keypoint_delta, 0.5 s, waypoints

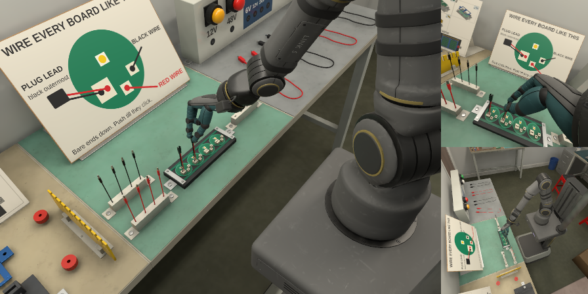R -84 531 533, -36 88 -31, -69 -3 72, 0, tips 13 29 105, 14 46 106, 6 38 54. Base. Camera 635, -3 73 68, 100 4 0

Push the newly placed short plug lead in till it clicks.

R500500500504500496496500504t500496499i500506499m500497506 B500500500
